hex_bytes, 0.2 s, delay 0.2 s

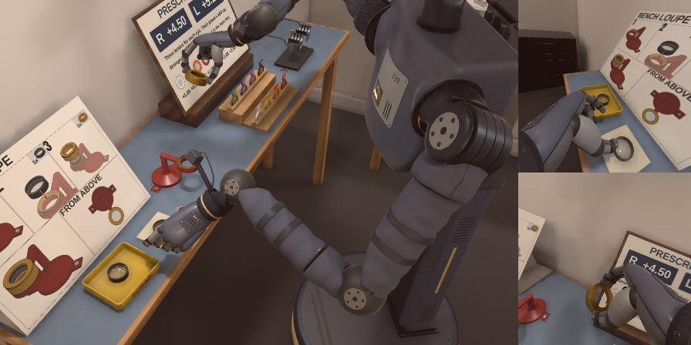R -160 692 1104, -38 90 -22, -87 -27 40, 51, tips 14 12 124, 24 79 125, 6 78 126, -10 43 56, -22 42 51. L -222 839 695, -57 73 38, 56 0 83, 37, tips 15 -11 124, 15 -82 125, 6 -44 74, -10 -41 66, -22 -40 60. Base. Camera 1702, 0 69 73, 100 0 0

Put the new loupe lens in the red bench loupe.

8008008008008008009ED8008008008008008008008008008008008008008008007EE8498547F58118109E8800800800800800800800800800800800800800800800800800800
